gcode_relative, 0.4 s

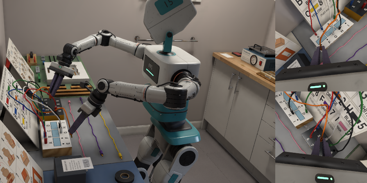R 630 -173 124, 42 28 -86, 70 -71 11, 11. L 575 214 121, 49 -18 -86, -55 -83 -14, 10. Base. Camera 768 1420 840, -34 -86 -39, -94 33 10

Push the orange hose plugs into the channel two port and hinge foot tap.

T1 G91 G1 X28.5 Y17.9 Z-22.5 A12.1 B-5.0 C-6.7 S0.0
T2 G91 G1 X22.2 Y-5.8 Z-20.9 A-11.9 B-6.4 C8.5 S0.0
